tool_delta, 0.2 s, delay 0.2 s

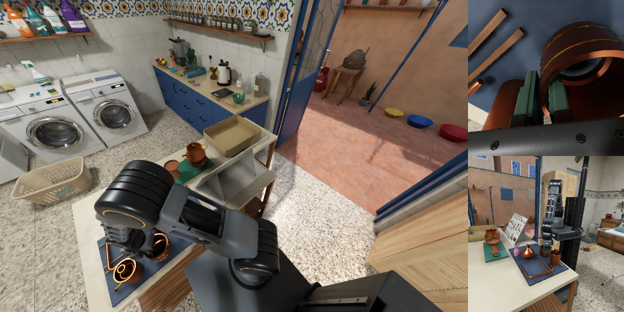R -355 721 170, 0 100 0, 98 0 21, 10. Base. Camera 1613, 0 72 70, 100 0 0

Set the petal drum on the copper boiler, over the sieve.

R509504425500500500490 B500500500
